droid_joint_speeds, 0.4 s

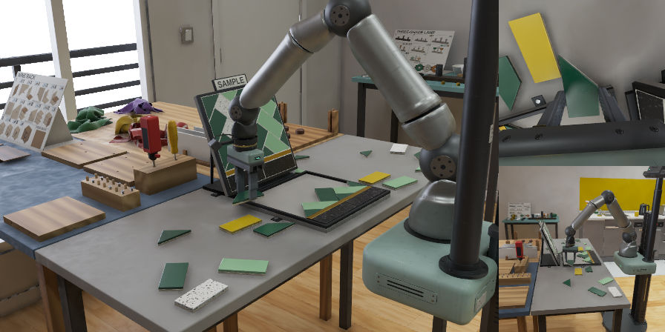R joints -14 31 -2 105 2 44 -64, 533 107 60, 0 0 -100, 97 -25 0, 50. Torso joints 522. Base. Camera -408 1122 581, 64 -70 -31, -74 -67 -3

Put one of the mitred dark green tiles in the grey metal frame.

[0.35, -0.33, 0.28, 0.59, -0.18, -0.27, -1.42, 0.64, 0.000, 0.000, 0.000, 0.000]
